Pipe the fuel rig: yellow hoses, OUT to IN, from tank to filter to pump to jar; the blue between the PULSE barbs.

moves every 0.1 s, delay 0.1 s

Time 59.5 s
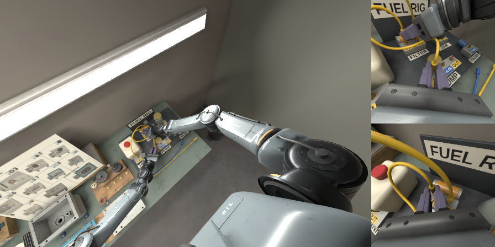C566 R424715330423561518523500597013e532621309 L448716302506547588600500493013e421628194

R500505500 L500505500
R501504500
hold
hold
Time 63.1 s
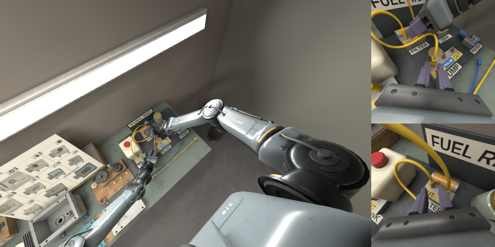C566 R431715329431570516517494598028e536615316 L447717297507558581599505487019e415624193

R542483502504491483500 L497500477485507508500
R543487504505492483500 L496501478485508508500
R544492503504492483500 L495503477485508508500
R545496502504491483500 L495505476485508508500
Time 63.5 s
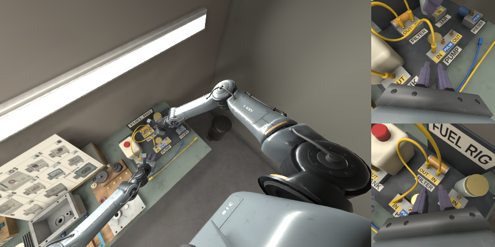C566 R449707330448584514501484599028e544601327 L446717287508575566596513474019e408614193

R544500501504491483500 L496505476485508507500
R543504499504491483500 L496505476485508507500
R543507497505491483500 L495505475484507508500
R544509495505492483500 L496505474484508509500
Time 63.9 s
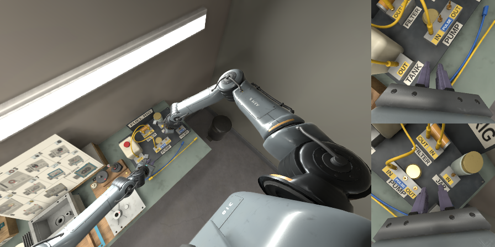C566 R468707330468594514484480597028e548593331 L444719276505588547590516460019e405608196

R543510493504492483500e491494499 L496504473485508508500
R542511492504491483500 L496503473485508508500
R540511491505491483500 L495503474485508509500
R541512491505492483500 L496503475485508509500
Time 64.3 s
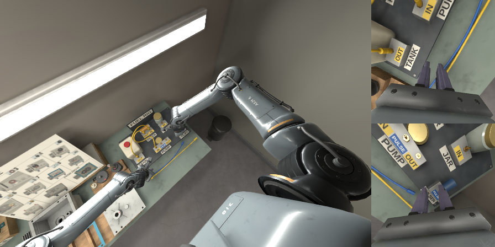C566 R487712327490598518466480592028e545591331 L442721264497597525582517445019e405605201

R539512491505492483500e494513494 L496502475485507509500
R538511492505492483500e494517492 L496501476485507508500
R536511492504492483500 L497501479485508508500
R532510493505492484500e487518488 L496501481485508509500
